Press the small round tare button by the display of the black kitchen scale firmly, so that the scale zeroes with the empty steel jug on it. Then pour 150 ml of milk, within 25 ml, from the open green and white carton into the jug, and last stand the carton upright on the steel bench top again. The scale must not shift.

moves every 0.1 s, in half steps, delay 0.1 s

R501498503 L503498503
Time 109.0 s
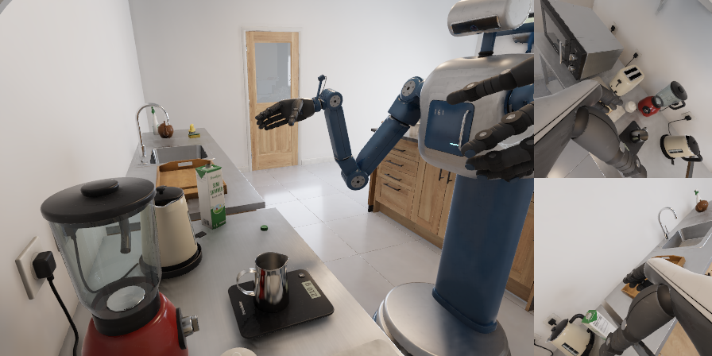C519 R507542550441538429422497563136t521485675i530648677m506649678r482650673l460647646e609623602 L579519366425548546529461587136t521515675i530352677m506351678r482350673l460353646e715555351

Lt510495502i500495498m500499500
Lt552463501i502479490m500487498r500495499l500499499
Lt581420481i505460476m500467494r498483494l496494496
Lt570385452i507452465m500451483r495459479l491486490
Lt514378433i506466473m501450471r494454471l485474478
Lt476412446i503483484m501474482r496472481l487476479
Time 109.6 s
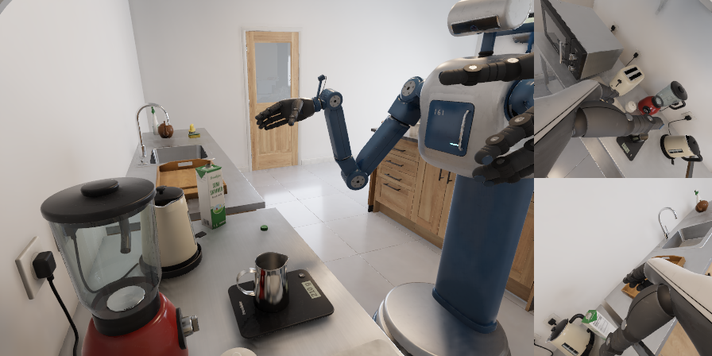C519 R507542550441538429422497563136t521485675i530648677m506649678r482650673l460647646e609623602 L579519366425548546529461587102t604440658i534318659m506317671r480330665l457350644e715555351

Lt472458474i502492492m500485487r498486487l492486486
Lt485490496i499497497r499493493
L501496504t497512510i490529522m499532520r499510508l499501500
Lt492531518i486580538m499601526r503569530l503533519
Lt477550516i490614529m502641478r508630503l515590511
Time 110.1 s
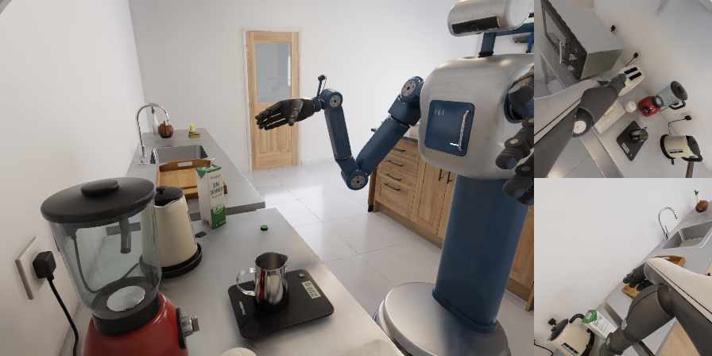C519 R507542550441538429422497563136t521485675i530648677m506649678r482650673l460647646e609623602 L579519366425548547529461587036t582357610i534308651m506292655r475298643l445331628e715555351

Lt459561502i497590509m504610438r510624446l522608469
Lt461551491i500548497m504549440r507571425l517575442
Lt474532492i501515497m501509474l510524448
Lt487514496i500504499m500502490l504501478
Lt495503497i500504499m500501497r500500496l501499492
